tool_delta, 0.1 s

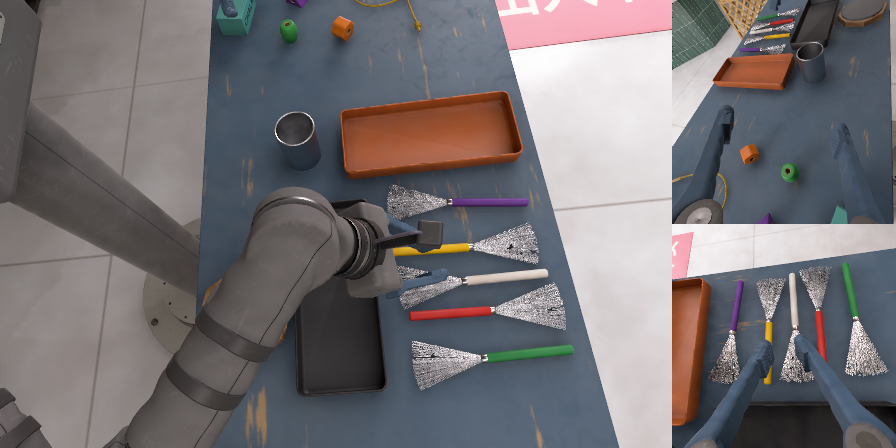R 67 577 171, 59 80 14, 17 5 -98, 28. L -187 520 649, 48 56 -68, -86 44 -25, 124. Camera 1484, -10 93 37, 99 11 0

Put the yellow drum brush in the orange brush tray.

R508477528489490508500 L500500500500500500500
